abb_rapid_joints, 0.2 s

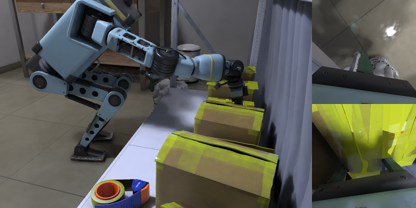R joints 114 24 -70 50 57 -71 41, 791 -283 396, 27 -7 -96, 26 97 0, 96. L joints 53 56 -50 129 38 -84 89, 355 257 294, -2 -2 -100, -50 87 -1, 0. Torso joints 31. Base. Camera 458 -1365 899, -4 92 -40, 100 5 0
T_ROB_R: MoveAbsJ [114.0,24.3,-70.1,50.2,56.9,-70.9,40.8], vmax, fine, tool0;
T_ROB_R: g_MoveTo 96.4;
T_ROB_L: MoveAbsJ [52.7,55.6,-50.4,129.2,37.8,-84.5,89.2], vmax, fine, tool0;
T_ROB_L: g_MoveTo 0.0;
Set_torso [31.0];
Set_base [0.0,0.0,0.0];

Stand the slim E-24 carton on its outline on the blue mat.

T_ROB_R: MoveAbsJ [114.8,25.1,-69.7,52.1,57.0,-72.6,41.4], vmax, fine, tool0;
T_ROB_L: g_MoveTo 0.4;
